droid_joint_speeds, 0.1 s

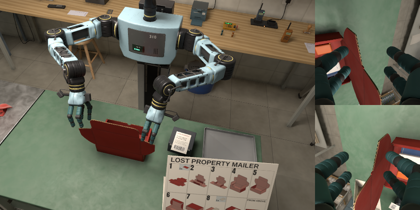R joints 94 41 -85 90 80 -75 -132, 608 -153 1074, 42 14 -90, -90 -1 -43, 55, tips 19 -36 131, 19 36 131, -19 35 131, -19 -36 131. L joints 100 40 -93 90 83 -72 -129, 608 144 1074, 43 -13 -89, 90 0 43, 57, tips 19 37 131, 19 -37 131, -19 -37 131, -19 37 131. Torso joints 720. Base. Camera 1163 267 1882, -66 -12 -74, -23 97 5

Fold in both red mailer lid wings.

[-0.29, -0.11, -0.10, -0.27, 0.03, 0.17, -0.14, 0.55, 0.000, 0.025, -0.001, 0.000, -0.046, 0.008, 0.000, -0.044, -0.010, 0.000, 0.040, -0.002, -0.31, -0.08, -0.09, -0.25, 0.07, 0.15, -0.17, 0.55, 0.000, -0.045, 0.000, 0.000, 0.059, 0.001, 0.000, 0.053, 0.000, 0.000, -0.057, 0.000, -0.002, 0.000, 0.000, 0.00]
